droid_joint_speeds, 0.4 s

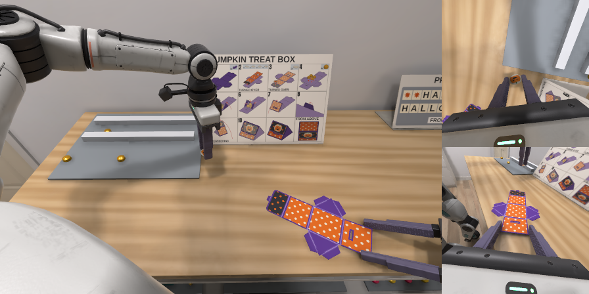R joints 28 30 -15 78 -89 90 -78, 491 -148 18, 0 85 -53, 100 0 0, 75. L joints 107 51 -117 92 101 -76 -1, 495 309 75, 0 0 -100, 62 78 0, 35. Torso joints 355. Base. Head 31 43. Camera 141 43 499, 63 38 -68, 52 -86 0

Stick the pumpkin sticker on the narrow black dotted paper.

[0.00, 0.00, 0.00, 0.00, 0.00, 0.00, 0.00, 0.45, -0.05, -0.36, 0.05, 0.09, 0.01, 0.09, -0.25, 0.74, 0.000, 0.000, 0.000, 0.000, 0.00, 0.00]
